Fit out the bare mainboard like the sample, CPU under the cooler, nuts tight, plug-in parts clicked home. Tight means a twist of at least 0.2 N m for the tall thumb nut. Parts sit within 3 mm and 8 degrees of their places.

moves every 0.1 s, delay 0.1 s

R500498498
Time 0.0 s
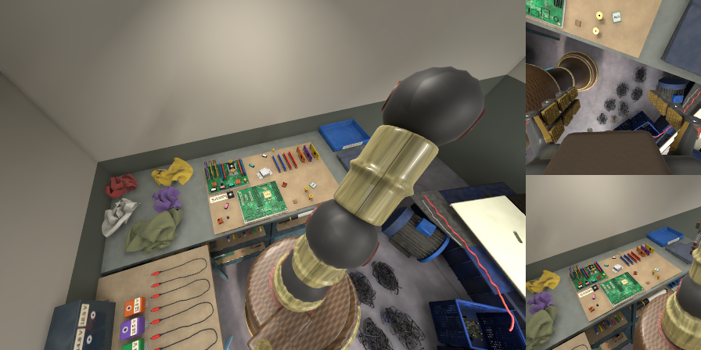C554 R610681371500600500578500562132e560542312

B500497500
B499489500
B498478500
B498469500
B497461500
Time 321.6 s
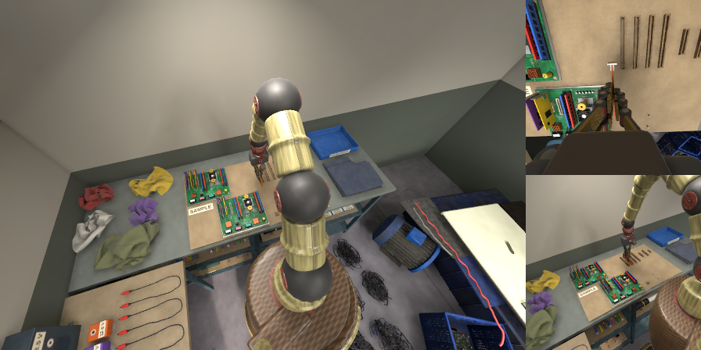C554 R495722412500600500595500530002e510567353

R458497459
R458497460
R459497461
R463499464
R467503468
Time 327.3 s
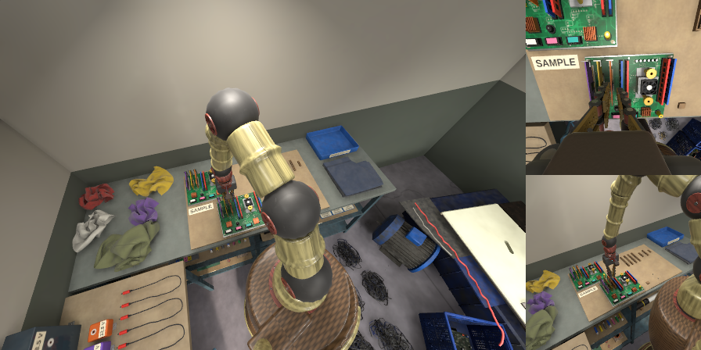C554 R460725377499600501595500530013e487564337

R522464495500500499540
R518472495500500499540
R513480497499500499540
R507489498499500500540
R503495500500500500540
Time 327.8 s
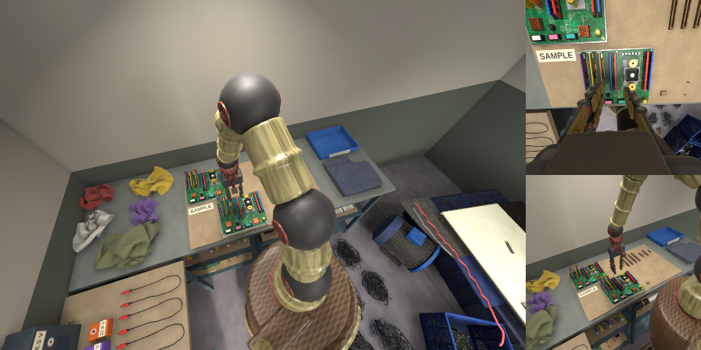C553 R468710375500600500595500530046e496552329

R501499499500500500540
R501499499500500499540
R501498499500500500540
R501498499500500500540
R502499499500500500540
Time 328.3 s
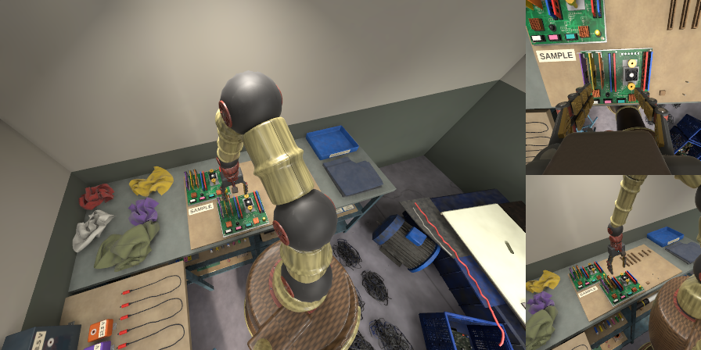C554 R468710375500600500595500530091e498551327

R501499499500500500537
hold
hold
hold
hold
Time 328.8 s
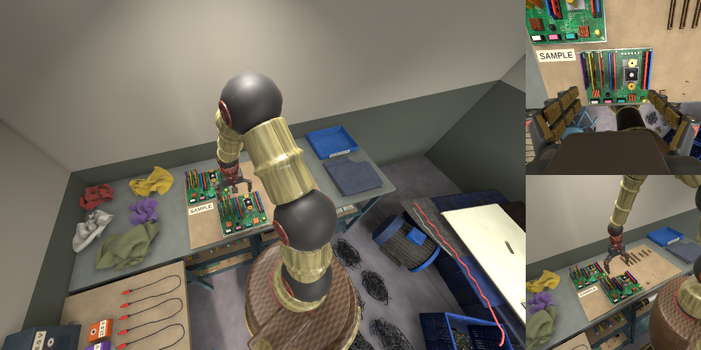C554 R468710375500600500595500530132e497551327

hold
hold
hold
hold
hold
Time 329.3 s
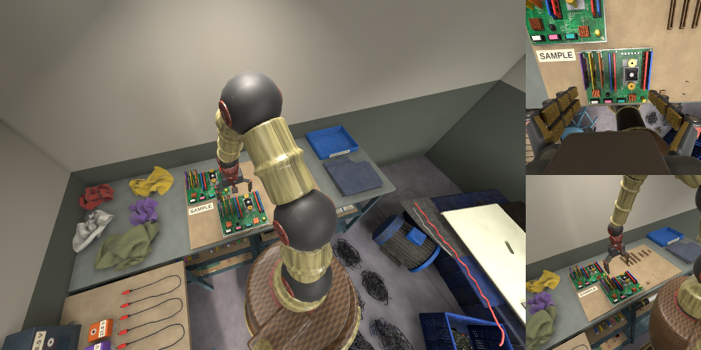C554 R468710375500600500595500530132e497551327

hold
hold
hold
hold
hold
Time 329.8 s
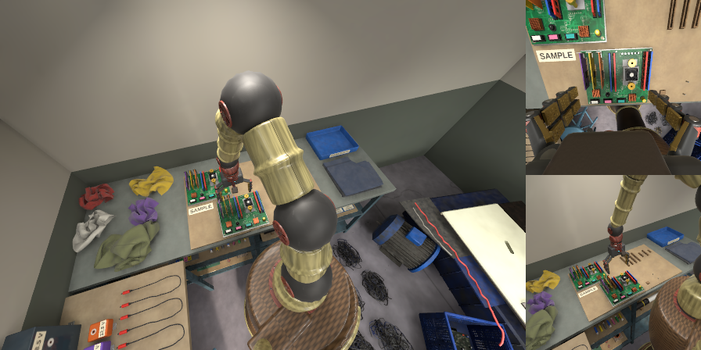C554 R468710375500600500595500530132e497551327

done
